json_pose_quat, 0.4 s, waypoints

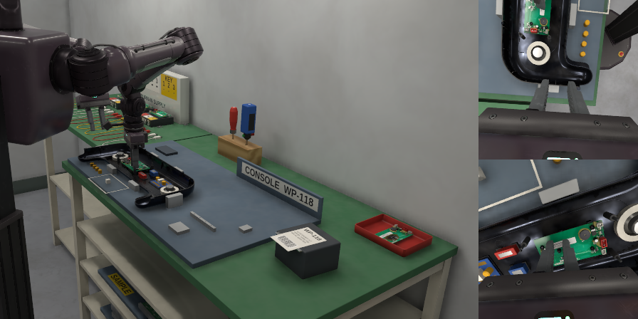R 436 -139 40, 0 0 -100, 75 66 0, 13. L 506 43 130, -20 -28 -94, -81 58 0, 30. Base. Camera -1024 -943 664, 90 26 -34, 29 -95 4
{"right": {"position": [0.436, -0.139, 0.040], "rotation": [0.000, 0.413, 0.911, -0.001], "gripper": 0.013}, "left": {"position": [0.506, 0.043, 0.130], "rotation": [0.154, 0.450, -0.876, 0.079], "gripper": 0.030}, "base": [0.000, 0.000, 0.000]}

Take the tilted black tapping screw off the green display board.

{"right": {"gripper": 0.009}}
